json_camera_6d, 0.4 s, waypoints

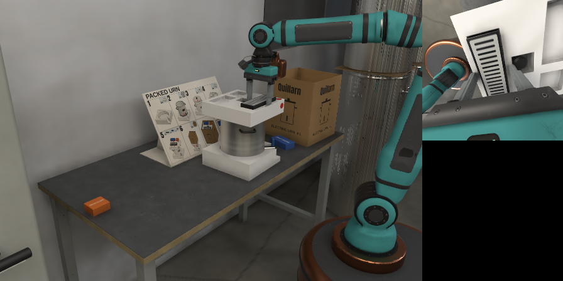R 172 -148 1351, -1 93 38, -77 -25 59, 71. Base. Camera 646, 0 -93 -38
{"arm": {"position": [0.172, -0.148, 1.351], "rotation": [-0.638, 0.286, -0.715, -0.770, -0.247, 0.588], "gripper": 0.071}, "base": [0.000, 0.000, 0.000]}

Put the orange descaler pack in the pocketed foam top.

{"arm": {"position": [0.170, -0.166, 1.343], "rotation": [-0.638, 0.286, -0.715, -0.770, -0.247, 0.588], "gripper": 0.071}, "base": [0.000, 0.000, 0.000]}
